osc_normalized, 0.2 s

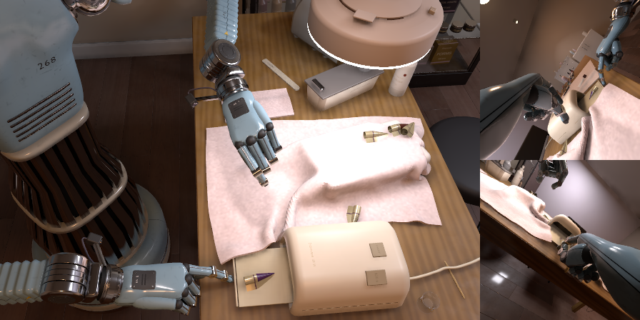R 576 -45 4, 15 14 -98, 70 68 21, 0, tips 34 119 86, 32 166 127, 6 62 69, -9 58 63, -21 58 56. L 557 189 144, 46 6 -89, -72 60 -34, 12, tips 17 -64 127, 17 -114 127, 7 -70 82, -9 -63 72, -20 -60 62. Camera 831 -202 813, -39 46 -80, 76 64 0

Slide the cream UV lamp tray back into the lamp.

[0.104, 0.102, 0.004, 0.000, 0.000, 0.000, 1.00, 0.000, 0.000, 0.000, 0.000, 0.000, 0.000, 0.000, 0.000, 0.000, 0.000, 0.000, 0.000, 0.000, 0.000, 0.000, 0.000, 0.000, 0.000, 0.000, 0.000, 0.000, 0.81, 0.000, 0.000, 0.000, 0.000, 0.000, 0.000, 0.000, 0.000, 0.000, 0.000, 0.000, 0.000, 0.000, 0.000, 0.000]
